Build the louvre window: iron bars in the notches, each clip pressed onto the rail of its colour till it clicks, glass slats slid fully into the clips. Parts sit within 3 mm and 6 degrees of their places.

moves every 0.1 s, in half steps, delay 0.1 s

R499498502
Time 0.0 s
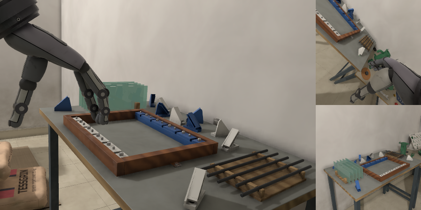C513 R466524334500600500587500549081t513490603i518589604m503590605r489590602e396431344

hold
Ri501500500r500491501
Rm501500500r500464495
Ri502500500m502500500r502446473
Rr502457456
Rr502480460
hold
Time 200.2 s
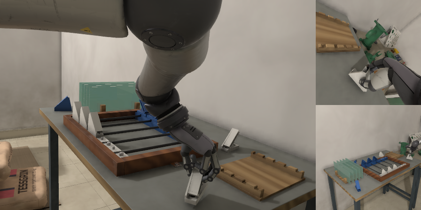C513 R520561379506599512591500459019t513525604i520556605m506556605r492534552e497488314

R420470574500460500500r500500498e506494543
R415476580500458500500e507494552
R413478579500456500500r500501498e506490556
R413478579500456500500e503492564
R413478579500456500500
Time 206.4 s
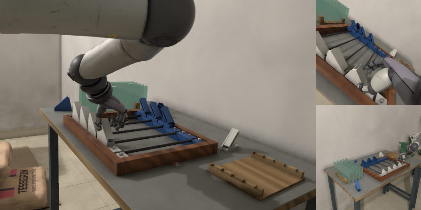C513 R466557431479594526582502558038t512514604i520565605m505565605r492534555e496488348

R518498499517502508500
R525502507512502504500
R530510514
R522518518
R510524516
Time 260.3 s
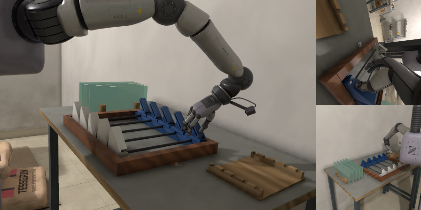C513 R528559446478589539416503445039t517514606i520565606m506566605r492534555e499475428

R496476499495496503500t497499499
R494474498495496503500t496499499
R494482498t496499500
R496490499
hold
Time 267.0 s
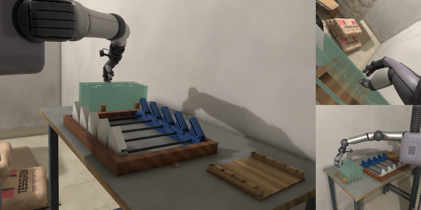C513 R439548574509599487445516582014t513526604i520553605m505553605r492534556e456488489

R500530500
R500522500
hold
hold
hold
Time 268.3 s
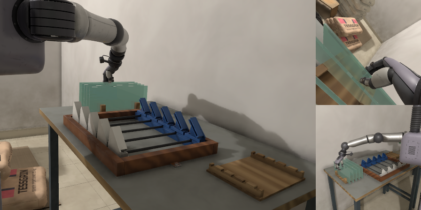C513 R440553574509599487445516582006t513529605i520547606m505546606r492534555e454491490

R498492499504500501500t502518494i498494497m499494496r500500499
R500478497509500505500t505537480i496485491m499485490r500500497e534488486
R501462496514500508500t509547464i494476484m498477483e550480479
R501448496517500511500t509545463i494475483m498477482r500500498
R497442497517500511500i494474483m498476481r500500498
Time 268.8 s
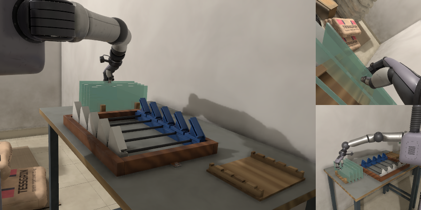C513 R440551574507599491444511582000t513533604i519544605m504544605r492534553e459490488

R493446502515500510500m498476482r500500498
R491456508511500509500t508544464r500500498
R491468508
R495480506r500500498
R496488502
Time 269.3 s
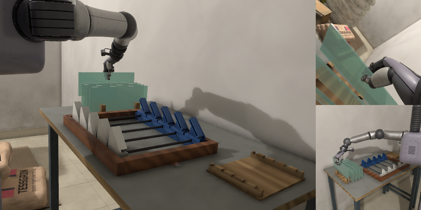C513 R439541576500600501444499583000t513533603i520544605m505544605r492534550e465485485

hold
Rr500501498
hold
hold
R497470497
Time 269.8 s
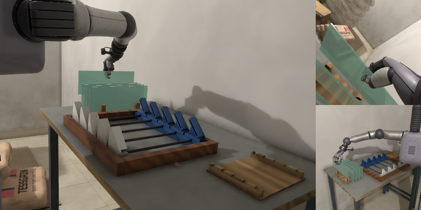C513 R438540576499600501444498583000t513533603i520544605m505544605r492535548e465485485

R497440497r500501499
R499404494
R503386487
R515384463495500496500e525436472
R526400433491498492500
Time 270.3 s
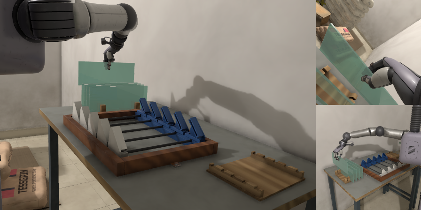C513 R438527576499600502444498583000t513533603i520544605m505544605r492536547e465477484

R538438405486498489500
R546474388483498486500
R550502378481500485500
R551514377480500486500
R549520375480500486500e557478417
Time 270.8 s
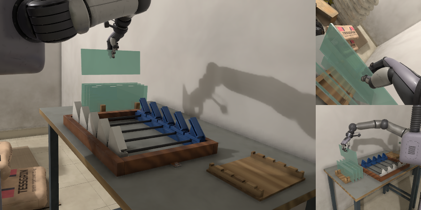C513 R447515556508599492443511582000t513533603i520544605m505544605r492536547e478464470

R549520375480498486500
R549520375480498486500
R549520375480498484500
R549520375480498484500
R549520375480498484500t507543465e533502414
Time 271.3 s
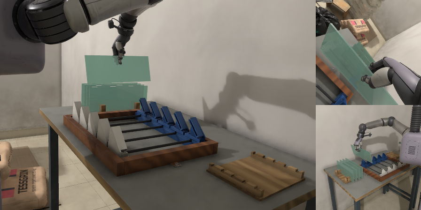C513 R460520525519595477445530578000t513533603i520544605m505544605r492536547e490459447

R548520377480498486500
R548522377480500486500
R548522377479500485500
R548522377479498485500
R548520377479498485500
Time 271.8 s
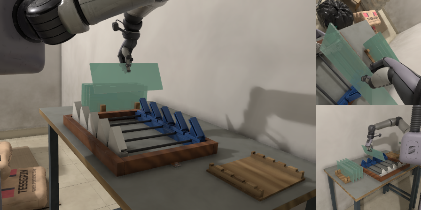C513 R470524500528589465448545573000t513533603i520544605m505544605r492536547e495461431

R549522375479498485500e512546402
R548522377480498484500
R547522381481500485500
R542522390483500486500
R537524404483500489500
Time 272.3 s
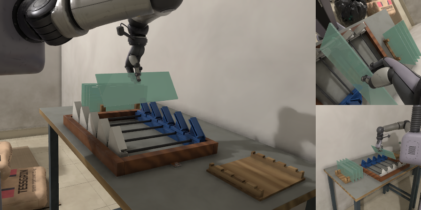C513 R482529473538580454454560565000t513533603i520544605m505544605r492536547e497471409

R530526421485498490500
R522526441488498493500
R513524464
R505522481495500496500
R499512494497500497500
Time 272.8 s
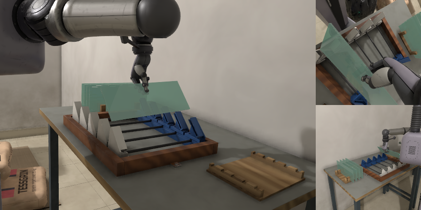C513 R489535455543573447457568559000t513533603i520544605m505544605r492536547e494486394

hold
hold
R499498502
hold
hold
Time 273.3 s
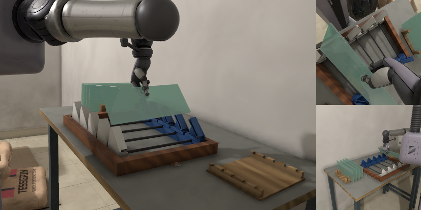C513 R489536455544572446458569558000t513533603i520544605m505544605r492536547e494486394

hold
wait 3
R497498503
hold
hold
R497498500
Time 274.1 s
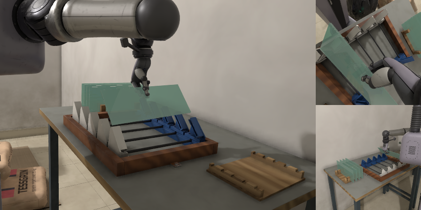C513 R489537455544572446458569558000t513533603i520544605m505544605r492536547e494486394

hold
R497498500498500499500
R497498500497500497500
R498500499495500496500
R500502497495500496500
R499504494
R501506493
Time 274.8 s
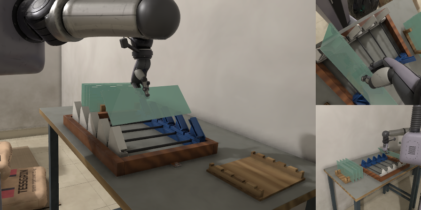C513 R489537455545570445459571557000t513533603i520544605m505544605r492536547e494485395

R501506493t507543466i493474482
R498506493
R498504493498502499500
R499504494497502500500
R501504496
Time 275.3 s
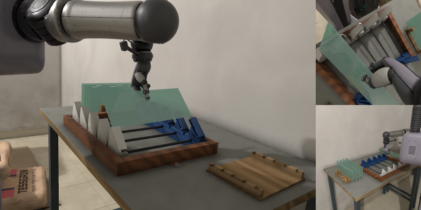C513 R490539453545570444459571557000t512533603i520544605m505544605r492536547e494487393

R503504497497504503500
R505504497
R505504497497504503500
R507504498
R504502498497502500500
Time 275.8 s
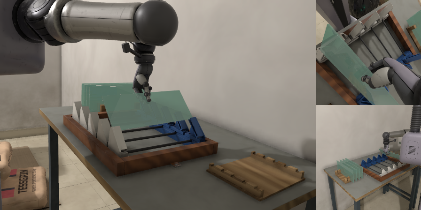C513 R491541452542570442459571557000t512533603i520544605m505544605r492536547e493488393

hold
hold
hold
R491484511503498500500
R485474519506496499500
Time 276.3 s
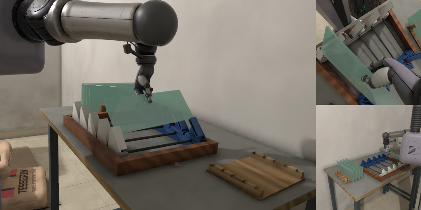C513 R492541451542570442459572556000t512533603i520544605m505544605r492536547e493488393

R482470522507494498500
R483476517506496499500
R490484510
hold
hold
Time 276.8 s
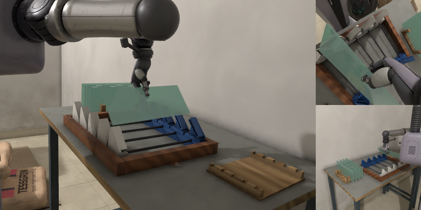C513 R489537455543572446458569558000t512533603i520544605m505544605r492536547e494486394

hold
hold
R497498503498500496500
R496498502498500493500
R496500502498502493500
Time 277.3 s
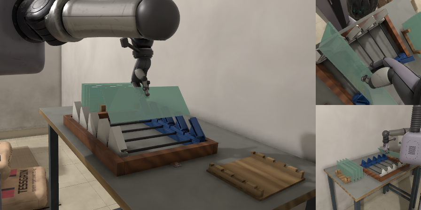C513 R489537455544571446458570558000t512533603i520544605m505544605r492536547e494485394

R497500500498502493500
R500502497497502495500
R501504496
R502506494
R501506493
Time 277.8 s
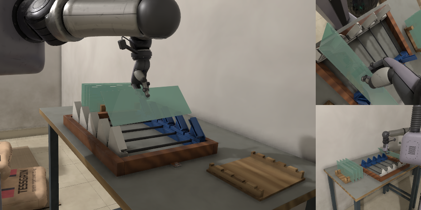C513 R490538454546569444462572557000t512533603i520544605m505544605r492536547e494485395

R498504493
R498502493500502500500
R499502494499502502500
R501504496499504502500
R503504497496504502500
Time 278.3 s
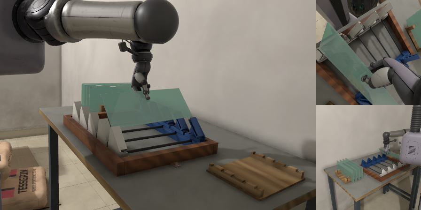C513 R490539453545569443462572558000t512533603i520544605m505544605r492536547e494487393

R504504498
R507504498496504502500
R507504498
R504502498499502502500
hold
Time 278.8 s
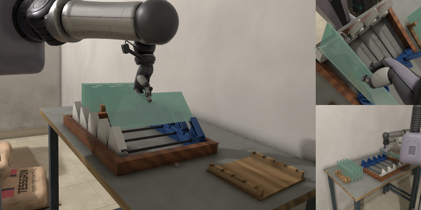C513 R492541452542569441462573557000t512533603i520544605m505544605r492536547e494488393

hold
hold
R502508494
R508518486
R512524479
R514526476
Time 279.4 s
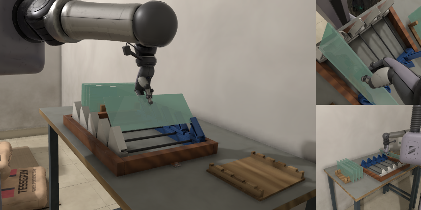C513 R492543451542569441462573558000t512533603i520544605m505544605r492536547e493489392

R514526476
R515526479
R511520483
R508516486
R505510491
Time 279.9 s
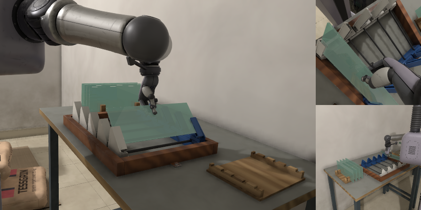C513 R496549445542569441462573558000t512533603i520544605m505544605r492536547e489497386

R502506494
hold
hold
hold
R500502500t502525488i496486493m499487493
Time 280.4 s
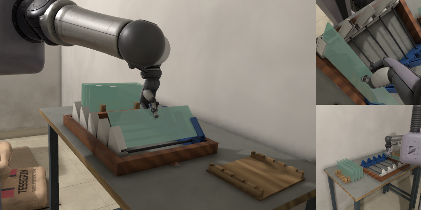C513 R497550444542569441462573558000t512533603i520544605m505544605r492536547e488499385

Rt500501500i500499500m500499500
Rt500499500i500502500m500501500
R500500497t500498500i499503500m500503500
Rt500498499i500504499m500504499
Rt500496500i500506500m500506500r500499502
Ri499506500m500506500r500498505
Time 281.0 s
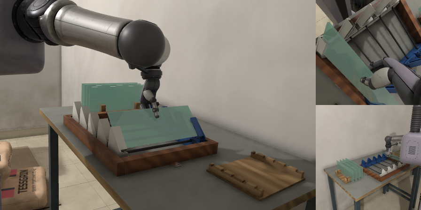C513 R497551444542569441462573557006t513529604i521547604m505548605r492536547e488499384

Ri499504501r500498506
R494492508r500499505
R486478520r500499504
R478462531r500500505
R474450538r500500503
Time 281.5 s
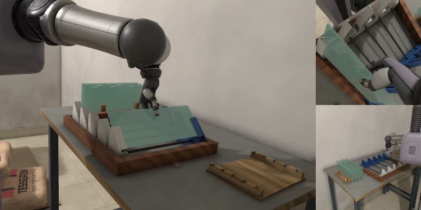C513 R496549445542569441462573557014t512526604i520553605m505553605r492534553e489497386

R469446552503500503500
R465450569506500505500
R458462590511500509500
R453476606512500510500
R450486616517500511500e513418611
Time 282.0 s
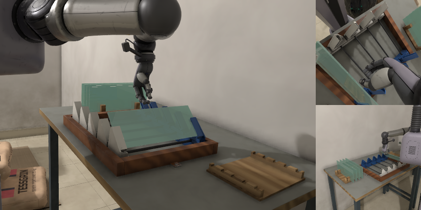C513 R489539460540572444460569560014t513526604i520553605m505553605r492534556e496476403

R447492619517500511500e506436610
R447494619518500512500e500454605
R447494619517500514500e493464607
R447492619517500514500e490476602
R447492619517500511500e485484598
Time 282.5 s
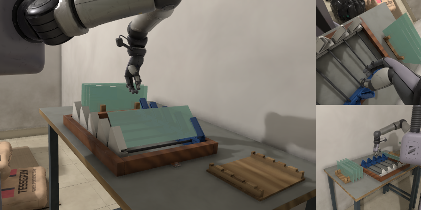C513 R477537487533582453454558568014t513526604i520553605m505553605r492534556e496465428

R449494621517500511500e482492593
R450494619517500511500e478498590
R450494619518500512500e475504588
R449494618518500512500e472510585
R449494618518500512500e468514585
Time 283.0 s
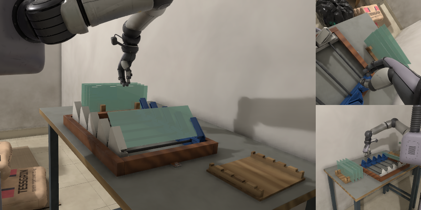C513 R466536513526589463450545574014t513526604i520553605m505553605r492534556e491464449

R450492619517500511500e463520584
R450492619517500511500
R449494618517500511500
R449494618518500509500
R451494615518500509500
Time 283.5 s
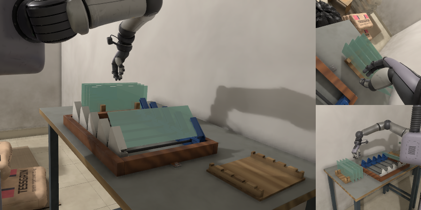C513 R456535538518595473447533578014t513526604i520553605m505553605r492534556e484468464

R453496609517500511500
R459500595515500510500
R466506580512500507500
R473512563511500506500
R480516543
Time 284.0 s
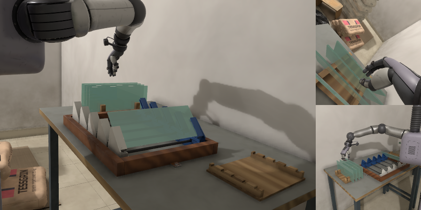C513 R446535561511598484445520581014t513526604i520553605m505553605r492534556e471475479

R488516524e482530516
R495514509503500500500e495520506
hold
hold
hold
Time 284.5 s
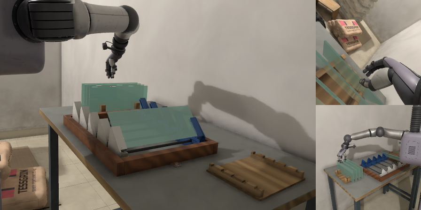C513 R444538568509599487445516582014t513526604i520553605m505553605r492534556e467480483

hold
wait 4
R498498496
hold
hold
R498498499
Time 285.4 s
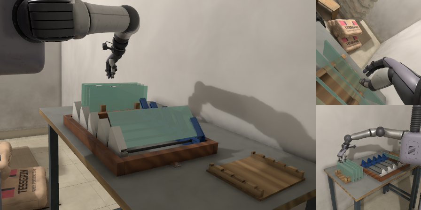C513 R444538567509599487445516582014t513526604i520553605m505553605r492534556e468480483

hold
R497500500
R497516500
R499534502502500501500
R499548502
R499554502
R498550499
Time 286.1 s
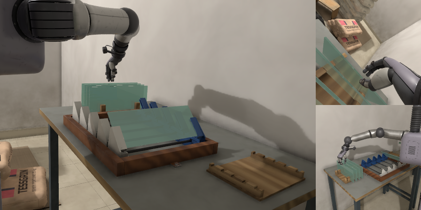C513 R444543568509599488445515582014t513526604i520553605m505553605r492534556e467483484

R497542497
R498530499
R498520499
R498510499
hold
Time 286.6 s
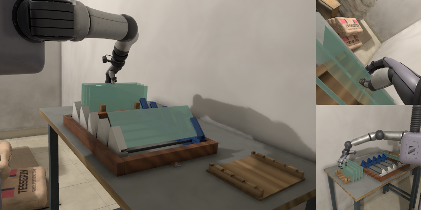C513 R444552568509599488445515582014t513526604i520553605m505553605r492534556e466488484

hold
hold
hold
Rt500504501i500495500m500496501
hold
Rt500504500i500494500m500495500
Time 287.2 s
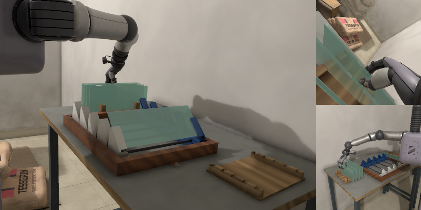C513 R444553568509599488444515582011t513528605i520550606m505551606r492534556e466488484

Rt500506500i500494500m500494500
Rt500501500i500494500m500494500
Rm500494500
R498492499503500503500t501513495i498494497m500496497r500500499
R498478499508500506500t504535482i496485492m499488491r500500498
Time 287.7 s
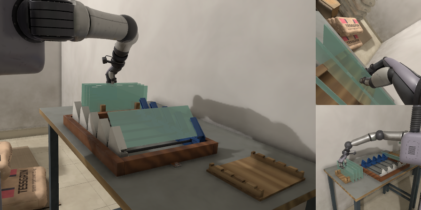C513 R444553568509599488444515582003t512529605i520544606m505544606r492534556e466488484

R500462497512500510500t509548464i494477485m498480484r500500497
R501450496517500511500t510547460i493473482m498477482
R497444497517500511500t510546461r500500498
R495448503515500510500r500500498
R491456508509500508500r500500498
